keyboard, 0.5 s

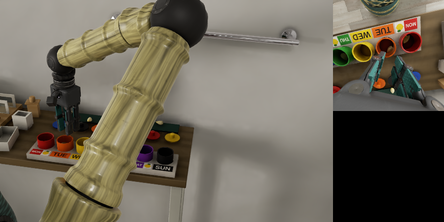R -291 633 1005, 0 100 1, -80 -1 60, 28. Camera 714, 2 49 87, 100 -5 0

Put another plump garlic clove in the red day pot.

> d25 f16 w99 q19 z3
